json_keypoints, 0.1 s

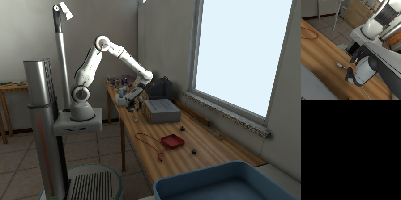R 435 44 863, 7 -7 -100, -97 -25 -5, 10, tips 24 45 155, 25 89 157, 9 62 105, -14 57 94, -30 56 84. Base. Camera 240 -1221 1358, 23 93 -30, 97 -24 2
{"arm": {"points": [426.9, 51.9, 981.9, 449.6, 47.3, 863.2, 420.8, 39.8, 861.8], "thumb": [24.3, 44.6, 154.7], "index": [25.0, 89.4, 156.7], "middle": [8.9, 61.9, 105.2], "ring": [-13.8, 57.3, 93.6], "little": [-30.2, 55.7, 84.1]}, "base": [0.0, 0.0, 0.000]}

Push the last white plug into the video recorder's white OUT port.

{"arm": {"points": [434.0, 49.2, 970.5, 452.2, 42.4, 851.1, 422.9, 37.9, 850.6], "thumb": [23.7, 44.2, 154.6], "index": [24.9, 88.9, 156.2], "middle": [8.7, 62.0, 105.0], "ring": [-13.8, 57.4, 93.7], "little": [-29.9, 55.7, 84.2]}}
